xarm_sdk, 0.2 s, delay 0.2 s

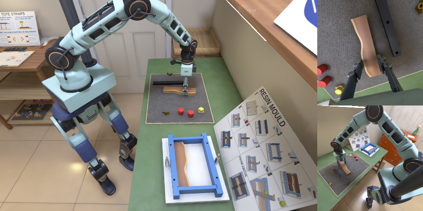R 324 482 40, 1 1 -100, -52 85 0, 49. Base. Camera 765 -234 709, -49 52 -70, 76 65 -4
arm.set_servo_cartesian([324.3, 481.9, 39.6, -180.0, 0.7, -148.5])
arm.set_gripper_position(304)
base.move(0.0, 0.0, 0.0)

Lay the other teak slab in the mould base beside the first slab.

arm.set_servo_cartesian([326.1, 478.9, 88.1, -179.9, 0.7, -149.0])
arm.set_gripper_position(242)
